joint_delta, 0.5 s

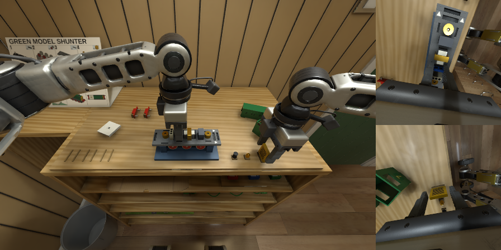R joints 94 62 -98 123 89 -86 -29, 361 -231 49, -1 0 -100, -100 -1 1, 54. L joints 88 20 -81 104 90 -98 -6, 389 25 97, 0 -1 -100, -100 0 0, 23. Torso joints 399. Base. Head 0 45. Camera 121 0 395, 71 0 -71, 0 -100 0

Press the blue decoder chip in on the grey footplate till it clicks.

R496499498498496503499500 L488502492500487509497489 B500500500
